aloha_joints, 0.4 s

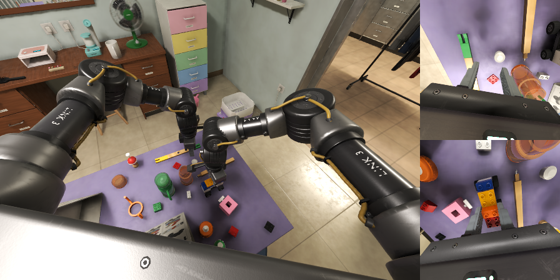R joints 81 -10 -115 88 -66 -8 -117, 409 45 98, 0 0 -100, 81 58 0, 31. L joints 85 17 -119 82 -59 -1 82, 543 172 96, 0 0 -100, -96 -26 0, 46. Torso joints 816. Base. Camera 123 13 750, 60 10 -80, 16 -99 0
[1.484, 0.292, -2.074, 1.435, -1.038, -0.015, 1.428, 0.42, 1.422, -0.171, -2.004, 1.540, -1.156, -0.134, -2.048, 0.28, 0.816, 0.000, 0.000, 0.000]

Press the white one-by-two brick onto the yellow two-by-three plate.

[1.484, 0.291, -2.074, 1.435, -1.038, -0.015, 1.428, 0.42, 1.429, -0.170, -2.000, 1.550, -1.163, -0.131, -2.041, 0.42, 0.816, 0.000, 0.000, -0.001]
